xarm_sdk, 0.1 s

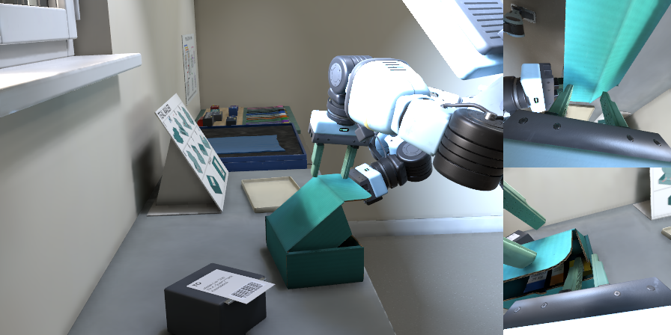R 537 -65 914, 93 1 -36, 0 -100 -4, 18. L 536 -15 991, 14 -32 -94, 99 5 13, 52. Base. Camera 788 1132 1282, -8 -97 -23, -99 9 -4
right.set_servo_cartesian([536.7, -64.9, 913.9, -174.2, -68.6, -5.5])
right.set_gripper_position(139)
left.set_servo_cartesian([536.0, -15.4, 991.3, 171.8, 19.0, 90.1])
left.set_gripper_position(400)
base.move(0.0, 0.0, 0.0)

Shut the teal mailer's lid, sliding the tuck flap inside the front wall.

right.set_servo_cartesian([530.6, -83.6, 924.2, -175.7, -51.9, -2.3])
left.set_servo_cartesian([536.0, -15.4, 991.0, 171.8, 18.9, 90.1])
